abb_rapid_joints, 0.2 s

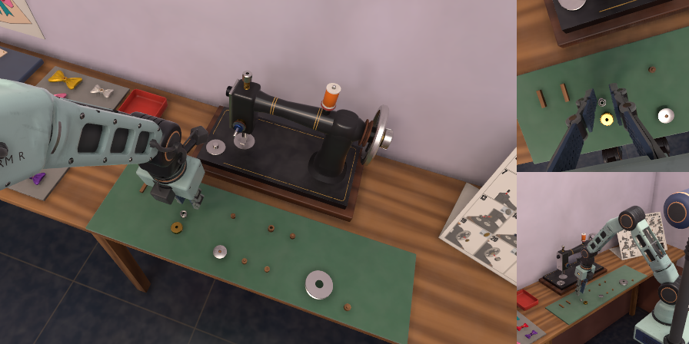R joints -9 36 -6 107 6 25 1, 564 35 63, 21 0 -98, -2 -100 0, 25. Torso joints 378. Base. Camera 244 -183 750, 53 12 -84, 31 -95 6
MoveAbsJ [-9.4,35.8,-6.3,107.1,5.7,25.3,1.0], vmax, fine, tool0;
g_MoveTo 25.2;
Set_torso [377.7];
Set_base [0.0,0.0,0.0];

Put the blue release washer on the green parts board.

MoveAbsJ [-10.1,33.1,-7.1,113.6,5.5,12.7,1.5], vmax, fine, tool0;
g_MoveTo 27.5;
